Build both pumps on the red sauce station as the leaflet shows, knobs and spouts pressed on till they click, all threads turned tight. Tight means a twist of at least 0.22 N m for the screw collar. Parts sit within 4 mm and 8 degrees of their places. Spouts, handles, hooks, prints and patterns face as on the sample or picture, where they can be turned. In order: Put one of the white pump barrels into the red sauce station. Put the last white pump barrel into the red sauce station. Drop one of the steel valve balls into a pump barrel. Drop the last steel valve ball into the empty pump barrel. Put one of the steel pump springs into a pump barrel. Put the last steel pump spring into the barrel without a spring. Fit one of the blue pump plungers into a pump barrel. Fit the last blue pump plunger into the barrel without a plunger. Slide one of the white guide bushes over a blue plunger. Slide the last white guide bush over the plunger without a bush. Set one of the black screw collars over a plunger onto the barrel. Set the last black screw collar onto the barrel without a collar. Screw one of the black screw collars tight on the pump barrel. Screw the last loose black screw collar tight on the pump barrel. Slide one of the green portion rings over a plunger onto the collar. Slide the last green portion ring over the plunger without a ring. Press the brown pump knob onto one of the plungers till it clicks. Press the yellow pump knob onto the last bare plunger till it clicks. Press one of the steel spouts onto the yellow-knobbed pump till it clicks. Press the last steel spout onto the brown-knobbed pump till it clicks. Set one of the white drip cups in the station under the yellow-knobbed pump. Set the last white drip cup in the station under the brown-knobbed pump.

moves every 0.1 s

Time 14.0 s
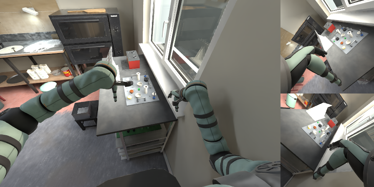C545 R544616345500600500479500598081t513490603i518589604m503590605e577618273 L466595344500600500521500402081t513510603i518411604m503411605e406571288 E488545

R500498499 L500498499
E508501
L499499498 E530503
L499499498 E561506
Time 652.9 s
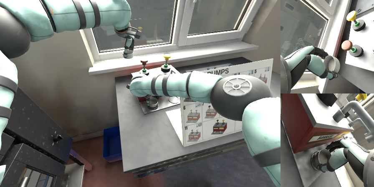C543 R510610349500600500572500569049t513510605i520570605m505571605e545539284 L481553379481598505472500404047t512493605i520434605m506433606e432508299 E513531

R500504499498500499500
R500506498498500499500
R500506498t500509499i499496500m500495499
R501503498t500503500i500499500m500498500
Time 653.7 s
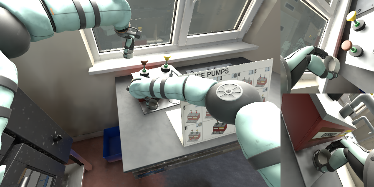C543 R510613349501600498572501569053t513507605i520572605m505573605e543542284 L481553379481598505472500404047t512493605i520434605m506433606e432508299 E513531

Rt500494500i500506500m500506500 Lt502489499
hold
Rm500502500
hold
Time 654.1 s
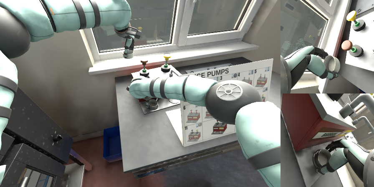C543 R510613349501600498572501569063t513502605i520577605m505578605e543542284 L481553379481598505472500404047t513493604i520434605m506433606e432508299 E513531

hold
hold
R501493499
R500488498 Lt499489500
R499486497
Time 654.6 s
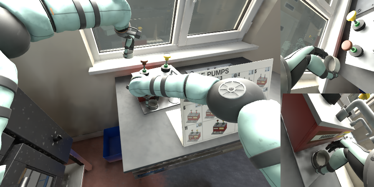C543 R510611349501600498572501569063t513502605i520577605m505577605e543541283 L481553379481598505472500404047t513493604i520434605m506433606e432508299 E513531

R496488494
R489492488
R482494482
R478495479
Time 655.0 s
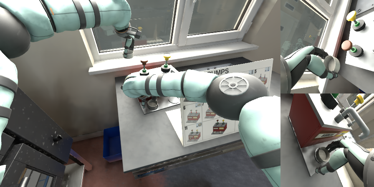C543 R504607343501600498572501569063t513502605i520577605m505577605e541537283 L481553379481598505472500404047t512493605i520434605m506433606e432508299 E513531

R478493479
R481483481
R486472485
R494460489
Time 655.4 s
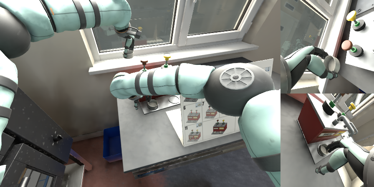C543 R496598337501600498572500569063t513502605i520577605m505577605e538531281 L481553379481598505472500404047t512493605i520434605m506433606e432508299 E513531

R501451491t500501500i500498500
R507449486t500505500i500496500m500498500
R512452479500499500500t500501500i500499500m500499500 L502499497
R516456472500496501500 L510500491500503500500
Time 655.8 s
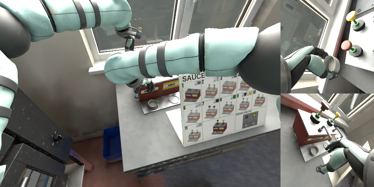C543 R499577330500600499571500570059t513504605i520575605m505576605e543516277 L482553379481598505471500404047t512493605i520434605m506433606e432508299 E513531

R519461467499493500500 L521502484500507500500
R522466463499492500500 L532505477500510500500
R526470462500492500500 L539508472500513500500
R532473466500492500500 L542509470500514500500t502489499
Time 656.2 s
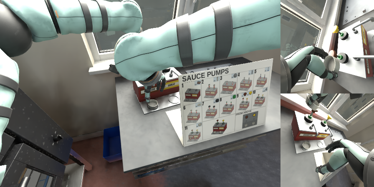C543 R509563315500600500562500578061t513503605i520576605m505576605e559500269 L496557369481598509456500410047t512493605i520434605m506433606e434508299 E513531

R538476471499491500500 L541509470500514500500e513500501
R545480478499492500500 L538507473500513499500e514500501
R549483485500493500500 L535507475499512499500
R552487492500494500500 L531509477499514500500
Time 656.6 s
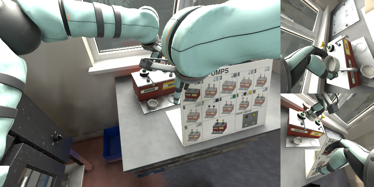C543 R528555306499600501552500585061t513503605i520576605m505576605e581496259 L512560358484598512439499421047t513493604i520434605m506433606e439507299 E513531

R553490497499494500500 L528512479500515500500
R552493501499494499500 L522514483500513499500
R549495504500495499500 L517515486499512499500t500489500
R540497504500496499500 L516522487499512500500
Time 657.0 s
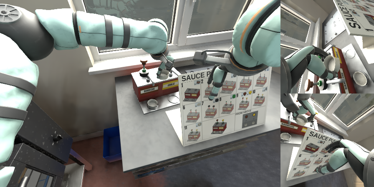C543 R551553307499600500545500589061t513503605i520576605m505576605e603503248 L522568351487598514424499435047t513494604i520434605m506433606e441511302 E513531

R529498504 L516530487500512500500
R515498502500499500500 L514539488500513499500e508522510
L510545491500513499500
L505548494500513500500
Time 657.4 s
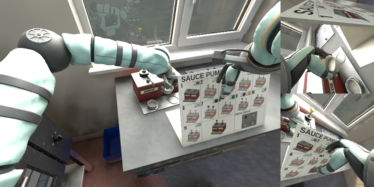C543 R557553309499600500543500590061t513503605i520576605m505576605e608507244 L528587347490598517413499451047t513493605i520434605m506433606e444520306 E513531

L501548497500513500500
L502539500500512499500
L504530503500511499500
R499498499 L508523507500507500500
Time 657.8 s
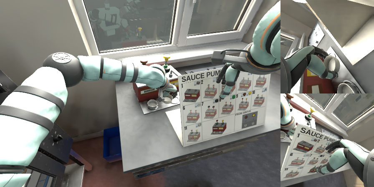C543 R557553309499600500543500590061t513503605i520576605m505576605e608507244 L530604348493598518406499467047t513493605i520434605m506433606e445534309 E513531

L514520511t499489499
L519513516
L522507519
L521504518
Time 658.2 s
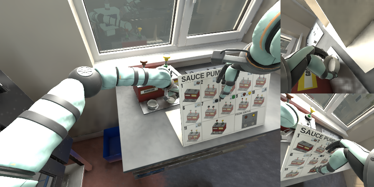C543 R557553309499600500543500590061t513503605i520576605m505576605e608507244 L539610356493598518405499468047t512493604i520434605m506433606e455545309 E513531

L518502515
L510499508
hold
hold
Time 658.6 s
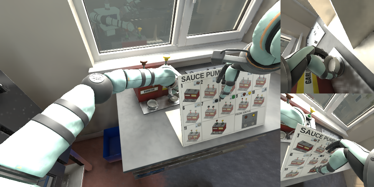C543 R556553309499600500543500590061t513503605i520576605m505576605e608507244 L543611359493598518405499468047t512493604i520434605m506433606e463550307 E513531

hold
hold
hold
R498499500 L498498499
hold
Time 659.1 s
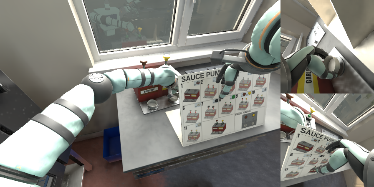C543 R556553309499600500543500590061t513503605i520576605m505576605e608507244 L543610359493598518405499468047t512493604i520434605m506433606e463549308 E513531

hold
R498498499 L498498498t502489500
hold
hold
L499501500500500499500
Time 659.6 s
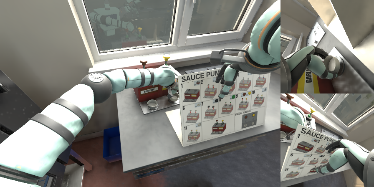C543 R556553309499600500543500590061t513503605i520576605m505576605e608507244 L543610359493598518405499468047t513493605i520434605m506433606e462549308 E513531

L500504500
L500506499499500499500
L500506499t500492500i500505499m500504499
L499503499t500497500i500502500m500501500
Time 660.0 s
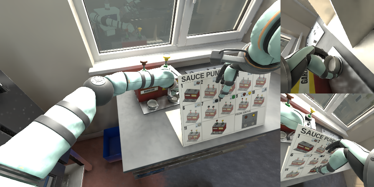C543 R556553309499600500543500590061t513503605i520576605m505576605e608507244 L543613360494598517405500468047t513494605i520434605m506433606e463552307 E513531

Lt500501500i500499500m500499500
Lt500501500i500498500m500498500
Lt500502500i500498500m500498500
Lt500502500i500497500m500497500
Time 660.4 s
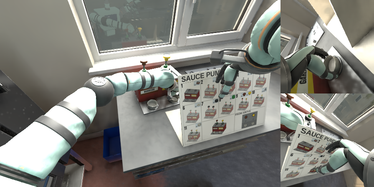C543 R556553309499600500543500590061t513503605i520576605m505576605e608507244 L543614360494598517405500468051t513496605i520432605m506431606e463552307 E513531

Lt500505500i500493500m500493500
Lt500505500i500492500m500491500
Lt500502500
Lm500497499
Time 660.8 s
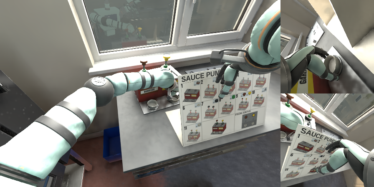C543 R556553309499600500543500590061t513503605i520576605m505576605e608507244 L543614360494598517405500468064t513500605i520424605m506423606e463552307 E513531

hold
Lt500499500
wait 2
L499493498
L498488498
L497486497
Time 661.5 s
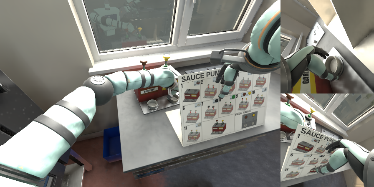C543 R556553309499600500543500590061t513503605i520576605m505576605e608507244 L543612360494598517405500468063t513499605i520423605m506423605e463551307 E513531

L495487495e496489502
L489491490
L482495485
L478496481
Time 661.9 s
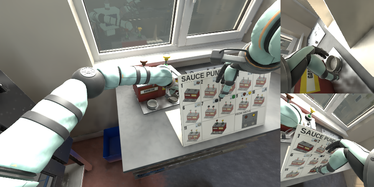C543 R556553309499600500543500590061t513503605i520576605m505576605e608507244 L539608356494598518405500468063t513499605i520423605m506423605e456544309 E513531

L476496479500500500500
L476497477
L477497475t500503500i500496500m500497500
L477496472t500506500i500494500m500494500
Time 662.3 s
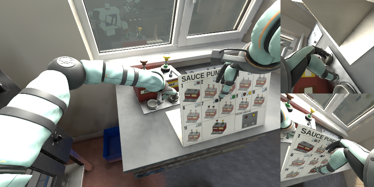C543 R556553309499600500543500590061t513503605i520576605m505576605e608507244 L529607347495598518405501468064t513499605i520423605m506422605e444536310 E513531

L475496468t500505500
L472496463i500497500
L470496459
L471496459e471490494
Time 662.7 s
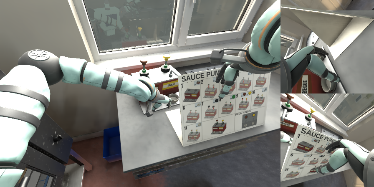C543 R556553309499600500543500590061t513503605i520576605m505576605e608507244 L519606334495598518405501468075t513504605i520417605m506417605e431531308 E513531

L472496460
L478497467
L484497477
L491498488
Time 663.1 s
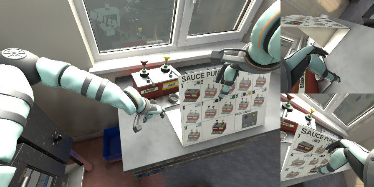C543 R556553309499600500543500590061t513503605i520576605m505576605e608507245 L508605318495598518405501468075t513504605i520417606m506417605e421530306 E513531

hold
L500499498
hold
hold
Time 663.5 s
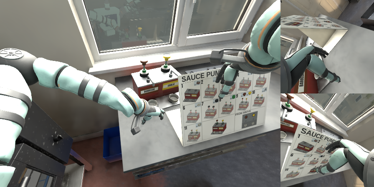C543 R556553309499600500543500590061t513503605i520576605m505576605e608507245 L507605317494598518405500468075t513504605i520417606m506417605e420530306 E513531

hold
hold
hold
hold
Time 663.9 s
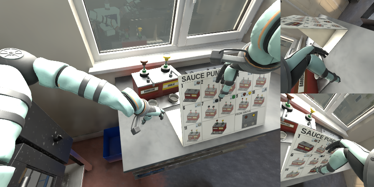C543 R556553309499600500543500590061t513503605i520576605m505576605e608507245 L507605317494598518405500468075t513504605i520417606m506417605e420529306 E513531

hold
hold
hold
hold
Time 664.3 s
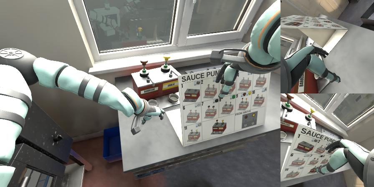C543 R556553309499600500543500590061t513503605i520576605m505576605e608507245 L507605317494598517405500468075t513504605i520417606m506417605e420529306 E513531

done
